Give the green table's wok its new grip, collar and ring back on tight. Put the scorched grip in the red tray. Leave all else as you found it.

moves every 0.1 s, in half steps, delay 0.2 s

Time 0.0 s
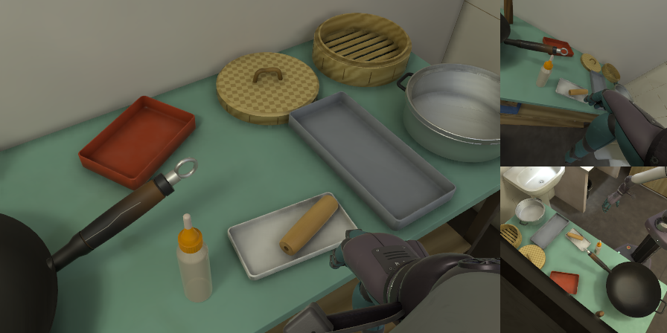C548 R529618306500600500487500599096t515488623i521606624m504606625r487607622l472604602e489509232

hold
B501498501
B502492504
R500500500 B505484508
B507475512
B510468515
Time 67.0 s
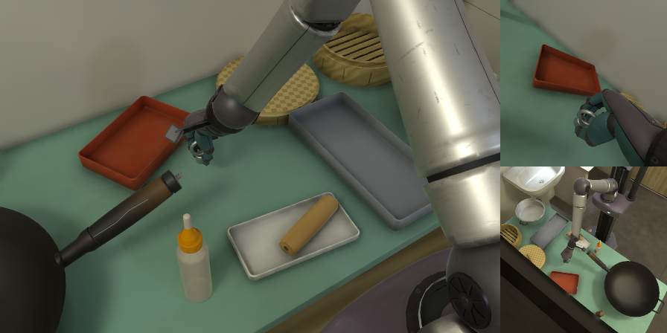C548 R477676416499600499447500585012t514532624i523561625m506558625r490543556l478542551e533547369

Re502524513
hold
hold
hold
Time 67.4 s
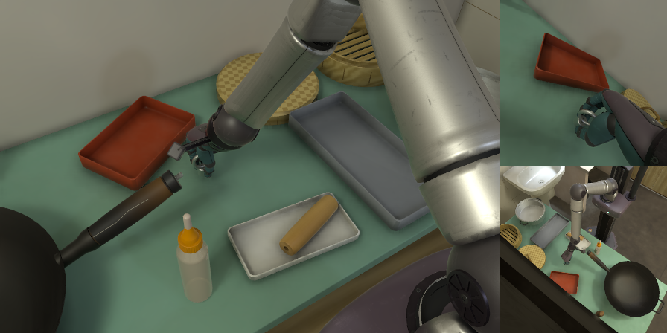C548 R477684416499600500447500585012t514532624i523561625m506558625r490543556l478542551e534555375

hold
hold
hold
hold
R503500499
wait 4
R503500499
R503502499
R503504499
R503506499
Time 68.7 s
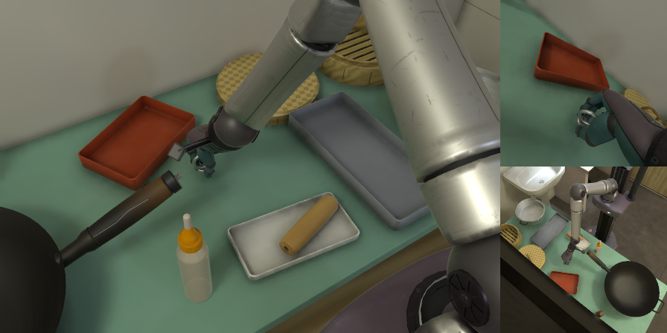C548 R477685416499600500447500585012t514532624i523561625m506558625r490543556l478542551e534556375

R503506499e499508504
R503506499e499508504
R500504500e499510504
R500506500e499506502
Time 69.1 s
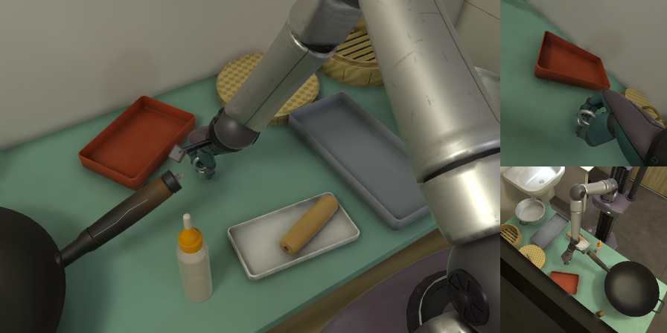C548 R477686416499600500447500585012t514532624i523561625m506558625r490543556l478542551e534557376

R501506498e499506502
R503506499e499510504
Re499506502
Rt503515496i498488496e499504502
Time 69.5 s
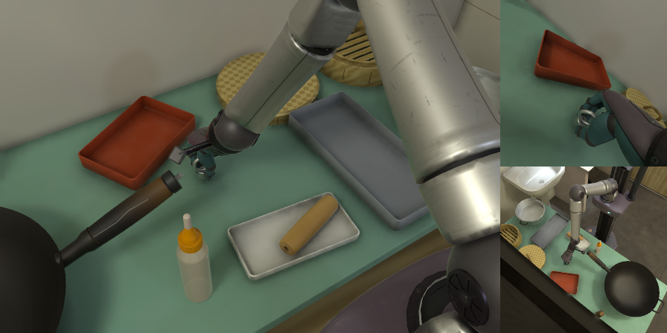C548 R477687416499600500447500585012t514532624i523561625m506558625r490543556l478542551e534558376

hold
hold
hold
hold
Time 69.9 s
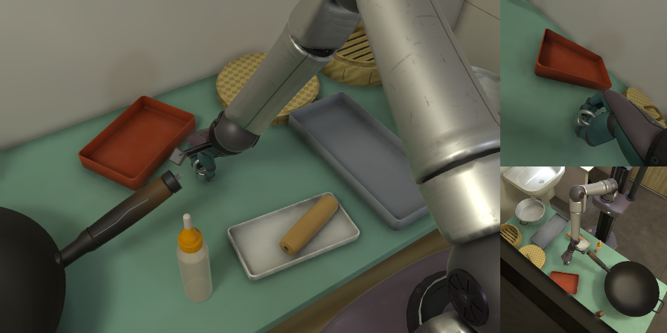C548 R477687416499600500447500585012t514532624i523561625m506558625r490543556l478542551e534559376

R501500498
R501504498
R501506498
R503506499e501510504
R503506499e501506503
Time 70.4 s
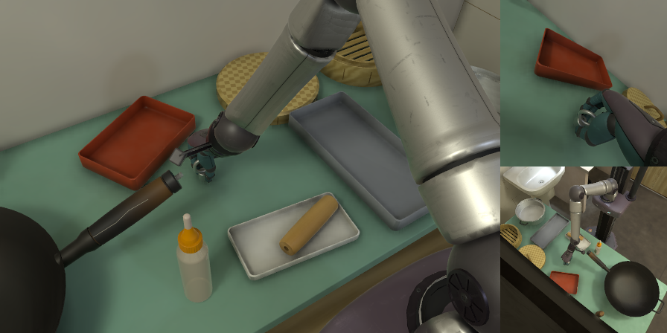C548 R477688416499600500447500585012t514532624i523561625m506558625r490543556l478542551e534559377

R503498499
hold
hold
hold
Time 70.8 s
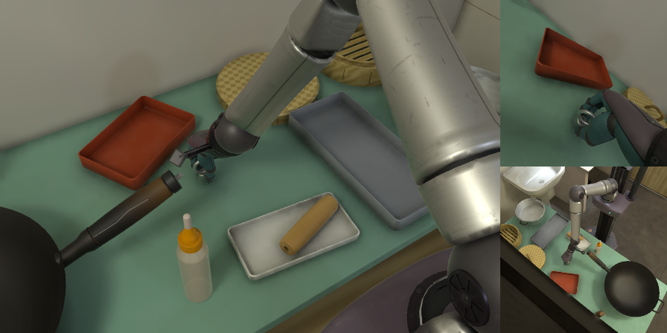C548 R477688416499600500447500585012t514532624i523561625m506558625r490543556l478542551e534560377

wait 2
Rt502511497i499492497m500498499
Rt500503499i500498499m500499500
R503498499500498500500t500499500i500501500m500501500
Rt500497500i500503500m500503500
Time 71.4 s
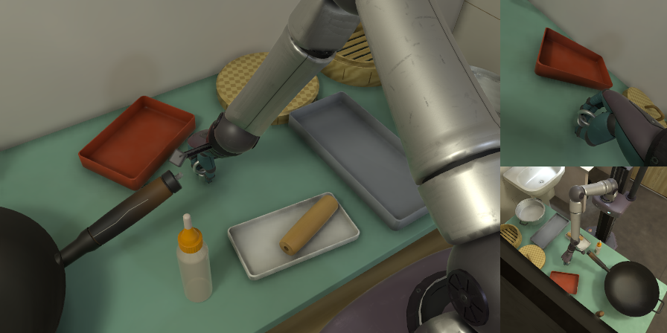C548 R477688416499600500447500585013t514531624i523561625m506558625r490543556l478542551e534559377

Rt500495500i499505500m500507500
R503492499t501482500i500518500m500521500r500500503l500500503
R503474499t501475500i500525500m500526500r500498506l500499504
R503454499t501481500m500522500r501496505l501498506
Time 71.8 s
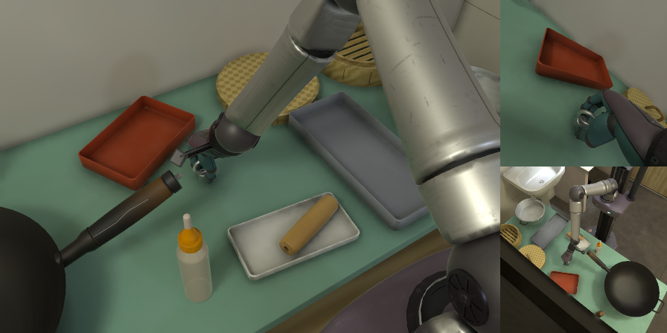C548 R477688416499600500447500585029t514524625i523569626m506567626r490543557l478542552e535559377

R501436498r500498505
R500428500498500499500r500500503l500500502
R503424499491502497500i501500500r500501503l500500502
R504424501482504496500r500500502
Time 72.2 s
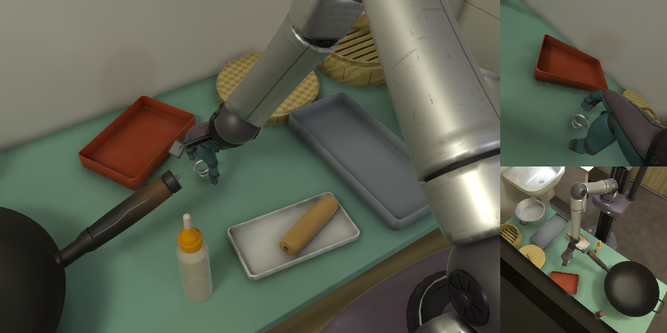C548 R477680416499600499447500585068t515505625i523589625m506589626r490540563l478540557e534552373

R499420502474506495500l501499502
R497418501470506496500e363456375
R496416499467508497500r500500501e386474389
R503422491469508504500e447476433
